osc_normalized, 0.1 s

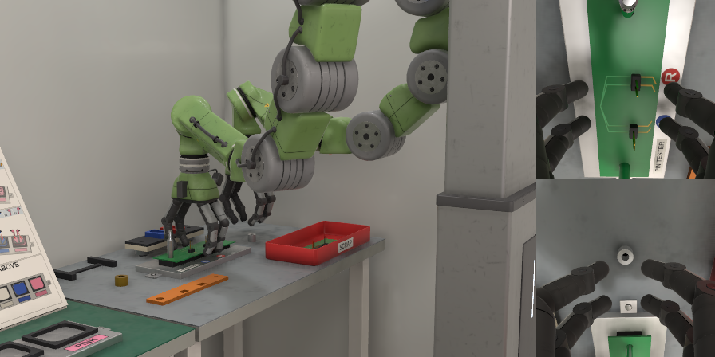R 488 -193 57, 0 0 -100, -100 0 0, 27, tips 18 -22 147, 18 22 146, -18 22 146, -18 -22 146. L 485 0 35, 0 0 -100, -100 1 0, 66, tips 19 41 147, 18 -41 146, -18 -41 146, -18 41 147. Base. Camera -468 1256 407, 52 -84 -15, -85 -53 0

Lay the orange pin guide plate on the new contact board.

[0.000, 0.000, 0.000, 0.000, 0.000, 0.000, 0.56, 0.000, 0.000, 0.000, 0.000, 0.000, 0.000, 0.000, 0.000, 0.000, 0.000, 0.000, 0.000, -0.004, -0.001, 0.106, 0.000, 0.000, 0.000, 0.18, 0.000, -0.036, 0.000, 0.000, 0.037, 0.000, 0.000, 0.037, 0.000, 0.000, -0.037, 0.000, 0.000, 0.000, 0.000]
